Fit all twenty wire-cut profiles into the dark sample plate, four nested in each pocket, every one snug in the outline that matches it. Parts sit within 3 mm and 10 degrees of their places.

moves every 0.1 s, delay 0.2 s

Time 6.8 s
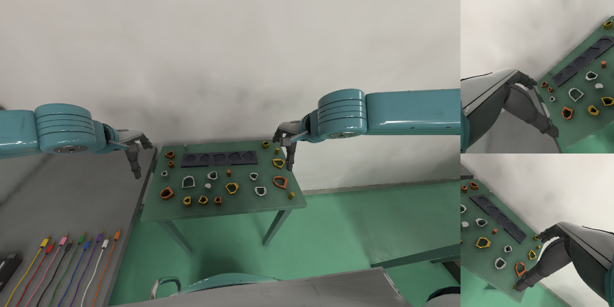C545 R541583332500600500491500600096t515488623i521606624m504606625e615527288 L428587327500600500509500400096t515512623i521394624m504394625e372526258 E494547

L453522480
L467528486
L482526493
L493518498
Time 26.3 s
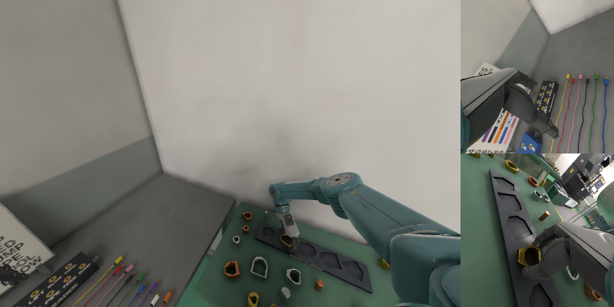C528 R563663346500600500521500402052t515511624i524576626m506580626e575570321 L383606280500600500541500409096t515512623i521394624m504394625e370542190 E475530

Rt500498500i500503500m500503500
Rt500495500i500509500m500506500
Rt500497500m500504500
Rt500499500
R500498500
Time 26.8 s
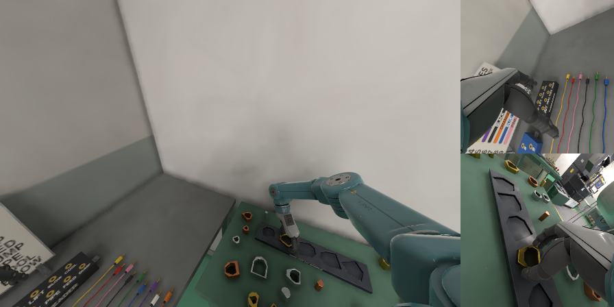C528 R563662346500600500521500402062t515507625i524582626m506585626e575570321 L383606280500600500541500409096t515512623i521394624m504394625e370542190 E475530

R500494500t500501500
R500492500
R500494500
R500497500
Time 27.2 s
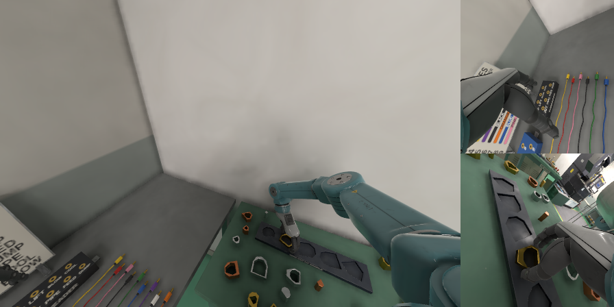C528 R563661346500600500521500402064t515507625i524586625m506586626e576569321 L383606280500600500541500409096t515512623i521394624m504394625e370542190 E475530

hold
hold
hold
hold
Re503505497
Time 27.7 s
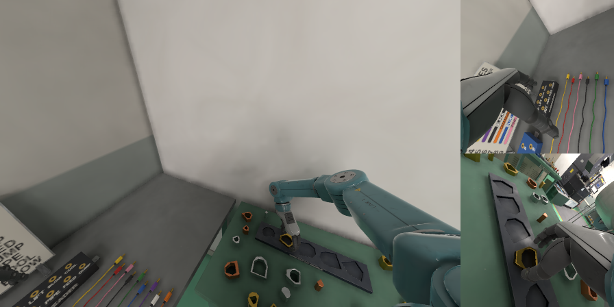C528 R563660347500600500521500402064t515507625i524586625m506586626e577568321 L383606280500600500541500409096t515512623i521394624m504394625e370542190 E475530

Re506510494
Re506513493
Re506513492
Re505513492
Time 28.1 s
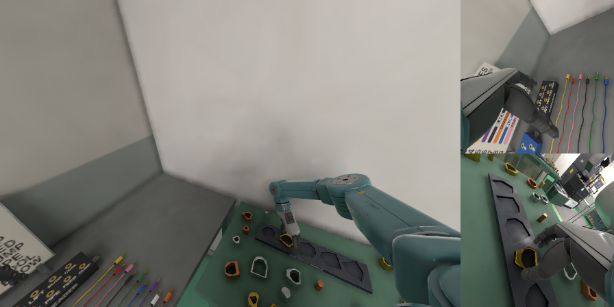C528 R563660346500600500521500402064t515507625i524586625m506586626e579571319 L383606280500600500541500409096t515512623i521394624m504394625e370542190 E475530

Re503513492
Re502513492
Re501513492
Re500514492
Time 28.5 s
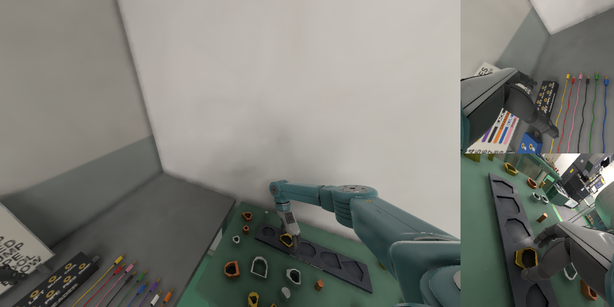C528 R563660347500600500521500402064t515507625i524586625m506586626e580577316 L383606280500600500541500409096t515512623i521394624m504394625e370542190 E475530

Re499514492
Re499514492
Re498514492
Re496514492
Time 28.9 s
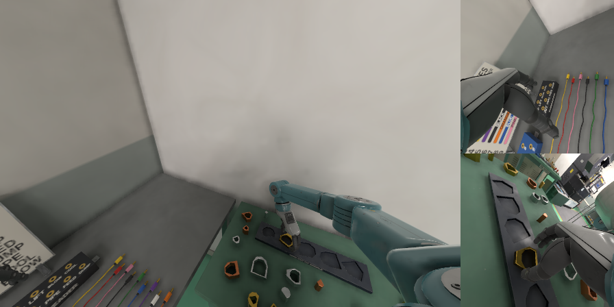C528 R563660346500600500521500402064t515507625i524586625m506586626e580582313 L383606280500600500541500409096t515512623i521394624m504394625e370542190 E475530

Re495513492
hold
hold
hold
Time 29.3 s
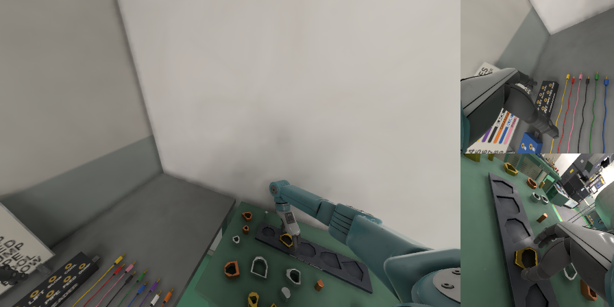C528 R563660346500600500521500402064t515507625i524586625m506586626e579587310 L383606280500600500541500409096t515512623i521394624m504394625e370542190 E475530

R501495499500502500500t500497500i500504500m500504500
R504491497500506500500t500495500i500506500m500506500
R509490493500514500500
R515491490500523500500
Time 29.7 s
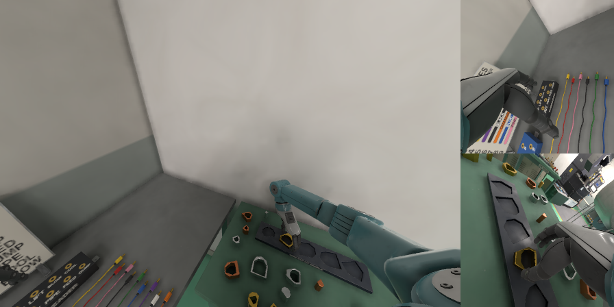C528 R564658346500600500517500401069t515505625i524589626m506589626e581587309 L383606280500600500541500409096t515512623i521394624m504394625e370542190 E475530

R521494486500531500500
R525496483500537500500
R527498481500541501500
R527499481500542501500e543488469
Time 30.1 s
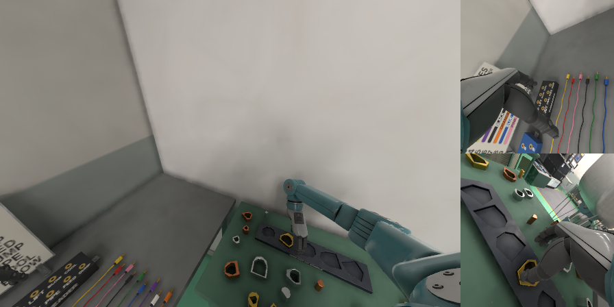C528 R572655340501600500475501403074t515502625i524591625m506592626e593586302 L383606280500600500541500409096t515512623i521394624m504394625e370542189 E475530

R527500481500541501500
R527500481500541500500
R526500482500539500500
R525500483500537501500
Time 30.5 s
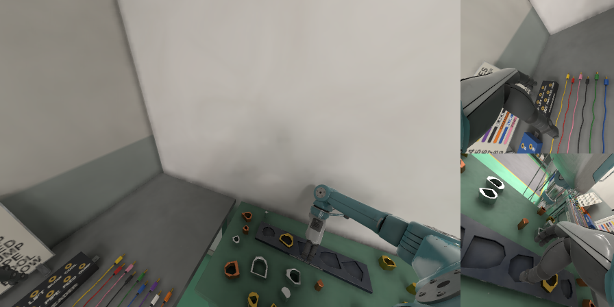C528 R583655332501600500424501435074t515502625i524591625m506592626e611580288 L383606280500600500541500409096t515512623i521394624m504394625e370542189 E475530

R523501484500535501500e525479465
R522501483500534501500e518494458
R523501482500535500500e513502450
R526501481500538500500e509503446
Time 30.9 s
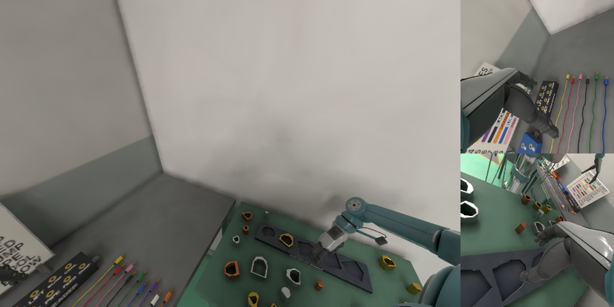C528 R592655325500600500402500481074t515502625i524592625m506592626e621572273 L383606280500600500541500409096t515512623i521394624m504394625e370542189 E475530

R528500481500540500500e505502444
R528500481500541500500e497510440
R528500481500541500500e485523437
R527500481500541500500e477526440
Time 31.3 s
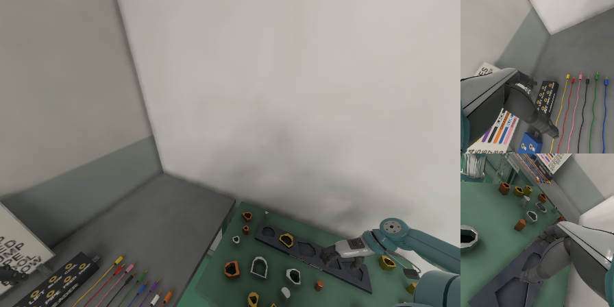C528 R603655317500600499408500538074t515502625i524592625m506592626e622575249 L383606280500600500541500409096t515512623i521394624m504394625e370542190 E475530

R527500481500541500500e472524447
R527501481500541499500e468522454
R527501481500541499500e470515460
R526501481500541500500e477505466
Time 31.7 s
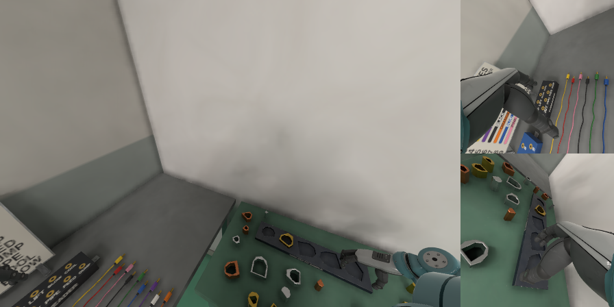C528 R615655309500600499445500584074t515502625i524592625m506592626e611585226 L383606280500600500541500409096t515512623i521394624m504394625e370542190 E475530

R526500481500541500500e482500471
R526500481500541500500
R527500482501541500500
R527500482501541500500
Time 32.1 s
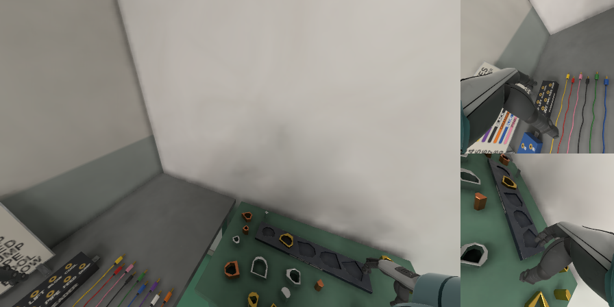C528 R626655301500600499502501600074t515502625i524592625m506592626e602587214 L383606280500600500541500409096t515512623i521394624m504394625e370542190 E475530

R526500482500542500500
R526501482500542500500
R526502482500540499500
R524503484499537499500
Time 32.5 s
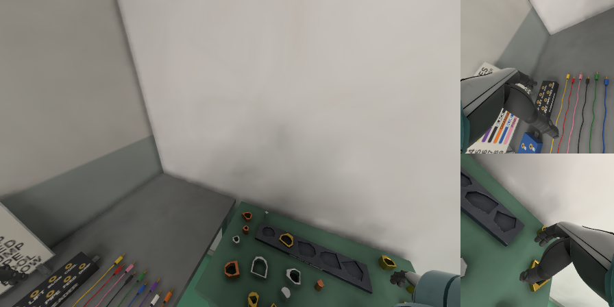C528 R638655293499600500559500581074t515502625i524592625m506592626e587597212 L383606280500600500541500409096t515512623i521394624m504394625e370542190 E475530

R520504486499531500500
R515505490499523500500
R509506494500515500500
R504506497500508500500
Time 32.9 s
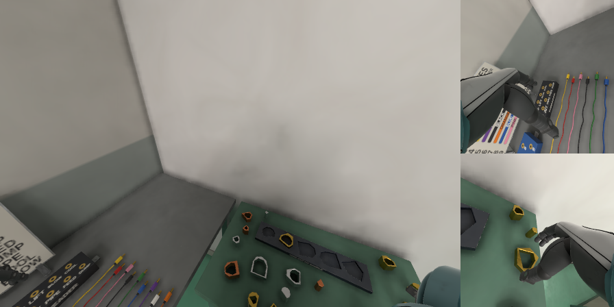C528 R646656286500600500588500547074t515502625i524592625m506592626e579606218 L383606280500600500541500409096t515512623i521394624m504394625e370542190 E475530

R502504499499504500500
hold
hold
hold
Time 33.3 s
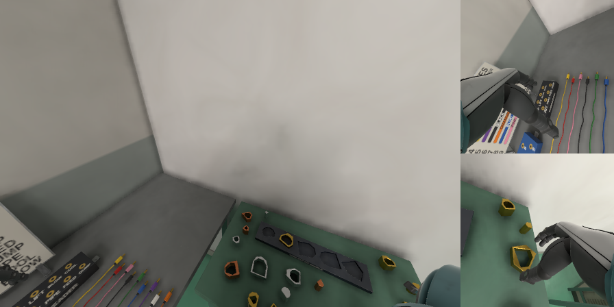C528 R648658285500600500592501539074t515502625i524592625m506592626e578607221 L383606280500600500541500409096t515512623i521394624m504394625e370542190 E475530

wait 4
R498508503t500504500i500496500m500496500
R497515506500499500500i500495500m500495500
R497518505t500504500i500495500m500495500
R499515503t500504500i500495500m500495500
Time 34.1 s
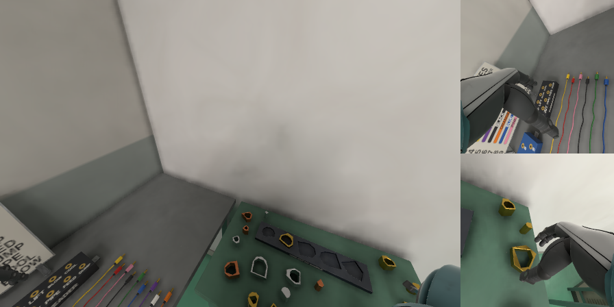C528 R647659286500600500592500540073t515503625i524591625m506591626e577608221 L383606280500600500541500409096t515512623i521394624m504394625e370542190 E475530

R499510501t500504500i500495500m500495500
Rt500504500i500495500m500495500
R500500500t500504500i500495500m500495500
Rt500504500i499500500m500495500
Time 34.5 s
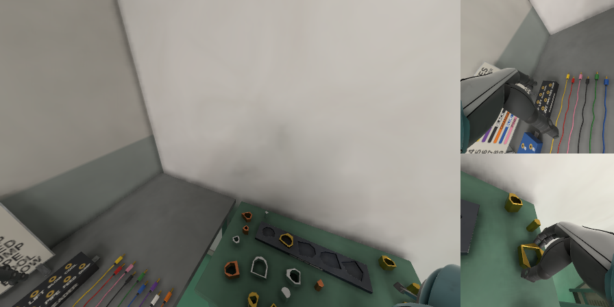C528 R646665288500600500591501540060t515509625i524583625m506583626e576609223 L383606280500600500541500409096t515512623i521394624m504394625e370542190 E475530

Rt500499500i499500500m500499500
Rt500508500i500496500m500497499
Rt501516498i500492499m500493498
Rt501522497i499489499m500490498
Ri499490499m500490498
Rt501522496i499488498m500488497
hold
R500497500501499500500t501522497
